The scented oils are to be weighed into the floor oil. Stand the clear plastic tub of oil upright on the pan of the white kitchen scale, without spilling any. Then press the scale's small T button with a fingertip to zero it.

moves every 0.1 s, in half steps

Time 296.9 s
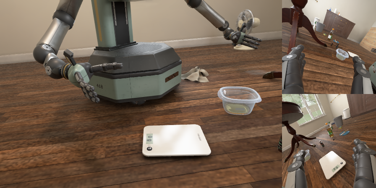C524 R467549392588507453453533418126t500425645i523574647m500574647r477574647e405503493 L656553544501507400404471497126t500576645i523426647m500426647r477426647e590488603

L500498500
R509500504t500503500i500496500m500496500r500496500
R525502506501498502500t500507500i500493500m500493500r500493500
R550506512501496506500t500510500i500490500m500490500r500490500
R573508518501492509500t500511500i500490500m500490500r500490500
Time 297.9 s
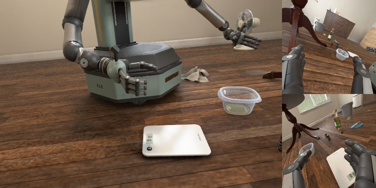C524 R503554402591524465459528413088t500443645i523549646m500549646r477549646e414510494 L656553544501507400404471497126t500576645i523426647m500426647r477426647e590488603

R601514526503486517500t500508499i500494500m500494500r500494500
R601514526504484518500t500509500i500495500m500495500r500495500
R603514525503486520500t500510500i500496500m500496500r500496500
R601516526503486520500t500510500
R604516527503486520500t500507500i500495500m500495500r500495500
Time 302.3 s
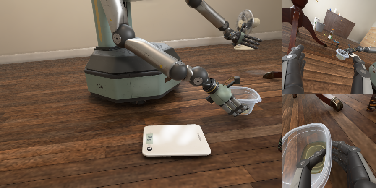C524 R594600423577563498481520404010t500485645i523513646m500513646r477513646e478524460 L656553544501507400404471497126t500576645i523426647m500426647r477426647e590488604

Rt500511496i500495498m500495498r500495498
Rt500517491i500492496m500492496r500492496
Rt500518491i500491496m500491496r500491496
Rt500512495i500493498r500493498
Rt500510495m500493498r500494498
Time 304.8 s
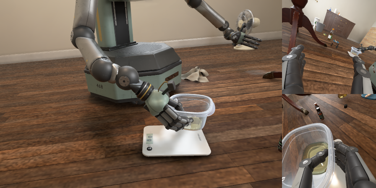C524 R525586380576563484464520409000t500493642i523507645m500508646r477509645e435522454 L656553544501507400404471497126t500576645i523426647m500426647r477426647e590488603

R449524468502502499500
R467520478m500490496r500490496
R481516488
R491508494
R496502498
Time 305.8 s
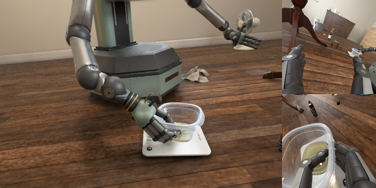C524 R517591374576563484463521409000t500493643i523507645m500508646r477508645e433521449 L656553544501507400404471497126t500576645i523426647m500426647r477426647e590488603

R503500501
hold
hold
hold
R500504500
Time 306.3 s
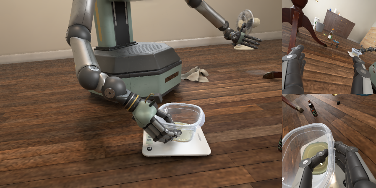C524 R517591375576563484463521409000t500493643i523507645m500508646r477508645e433521449 L656553544501507400404471497126t500576645i523426647m500426647r477426647e590488603

R501512497
R502514496
R502512496
R501510497
R501508497t500511495i500496499m500492497r500493497
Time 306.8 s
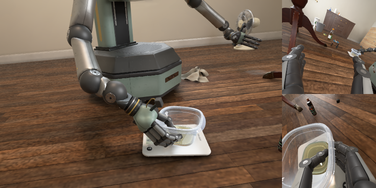C524 R518595374576563484463521409000t500493643i523507645m500508646r477508645e434521448 L656553544501507400404471497126t500576645i523426647m500426647r477426647e590488603

R499504498t500504498i500498499m500497499r500497499
Rt500499500i500500499m500501500r500501500
Ri500500499
R500502500t500499500i500501500m500501500r500502500
Ri500501500m500501500
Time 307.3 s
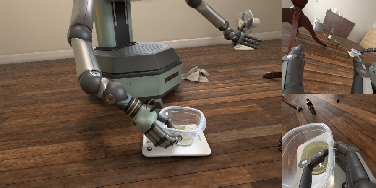C524 R518596374576563484463521409001t500490643i523508645m500510646r477509645e435521447 L656553544501507400404471497126t500576645i523426647m500426647r477426647e590488603

Rt500498500i500503500m500502500r500503500
Rt500499499i500501500m500501500r500501500
R499498498t500495500i500505500m500505500r500505500
Rt500489501i500509501m500509500r500508501
R499498498t500482501i500513501m500512500r500512501
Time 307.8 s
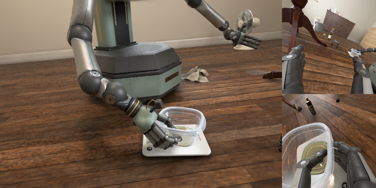C524 R518596373576563484463521410010t500486643i523513645m500514646r477514645e435521447 L656553544501507400404471497126t500576645i523426647m500426647r477426647e590488603

Rt500483502i500514502m500513501r500513501
Rt500488501i500511501m500511501r500511501
hold
Ri500504500r500504500
R499498498
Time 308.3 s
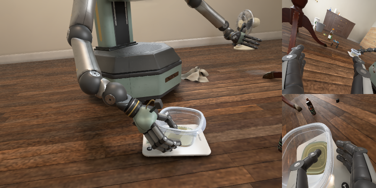C524 R517596373576563484463521409040t500470645i523528647m500528647r477528647e435521447 L656553544501507400404471497126t500576645i523426647m500426647r477426647e590488603

R496486498
R491468494498500501500
R484444493
R478424495
R470410497497496499500
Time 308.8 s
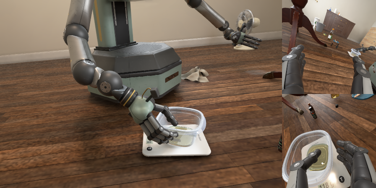C524 R514584372575563483463520409041t500469645i523529647m500528647r477529647e430520449 L656553544501507400404471497126t500576645i523426647m500426647r477426647e590488603

R460412499494492501500
R437430504492490503500
R415452511492488503500
R404468515492488503500
R404478515492488503500
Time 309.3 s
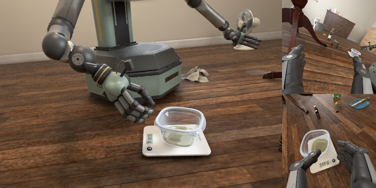C524 R495567374575565485471512405041t500469645i523529647m500529647r477529647e413513452 L656553544501507400404471497126t500576645i523426647m500426647r477426647e590488603

R416498517492488503500
R437522516490488504500
R487552513492490503500
R536574508493490504500
R555582506493490504500
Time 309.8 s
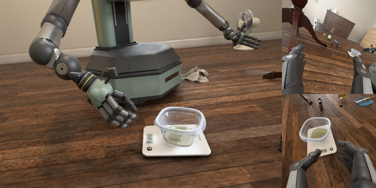C524 R486576378574566488481504402041t500469645i523529647m500529647r477529647e410510453 L656553544501507400404471497126t500576645i523426647m500426647r477426647e590488603

R555576506493492504500
R546564506495496503500
R536552506497498502500
R525536503498498501500
R515522502
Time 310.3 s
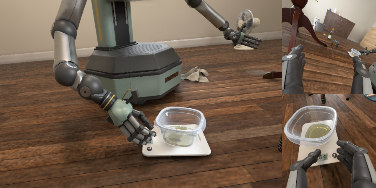C524 R498593379573567489486500401041t500469645i523529647m500529647r477529647e419515450 L656553544501507400404471497126t500576645i523426647m500426647r477426647e590488603

R508510502
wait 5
R499498498
hold
hold
hold
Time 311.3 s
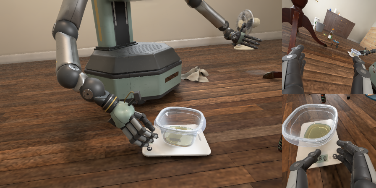C524 R499594379573567489486500401041t500469645i523529647m500529647r477529647e420516449 L656553544501507400404471497126t500576645i523426647m500426647r477426647e590488603

R501502502
R502506503
R503506505
R506506506
R506508506
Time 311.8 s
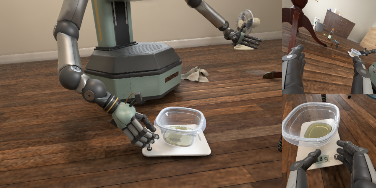C524 R500596380573567489486500401041t500469645i523529647m500529647r477529647e421516450 L656553544501507400404471497126t500576645i523426647m500426647r477426647e590488603

R504508507
R504508507
R503508505
R503508501
R500510500
